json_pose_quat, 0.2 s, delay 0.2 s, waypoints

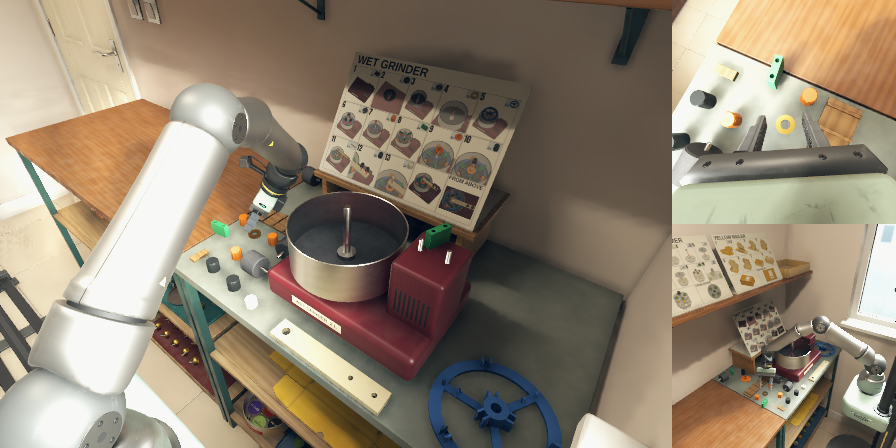R 560 335 889, -26 46 -85, 87 50 0, 50. Base. Camera 62 -350 1494, 62 50 -60, 63 -78 0
{"arm": {"position": [0.560, 0.335, 0.889], "rotation": [0.239, -0.482, -0.832, -0.137], "gripper": 0.050}, "base": [0.000, 0.000, 0.000]}

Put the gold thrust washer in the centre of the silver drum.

{"arm": {"position": [0.561, 0.334, 0.881], "rotation": [0.238, -0.482, -0.832, -0.139]}}
